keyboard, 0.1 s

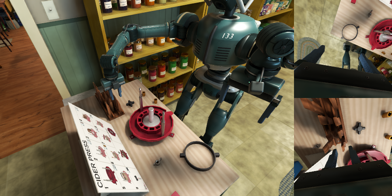R -189 536 633, 0 100 0, 85 0 53, 36. L 277 342 331, 0 100 0, -67 0 74, 110. Base. Camera 1438, -2 66 75, 100 4 0

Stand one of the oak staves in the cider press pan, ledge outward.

R> x10
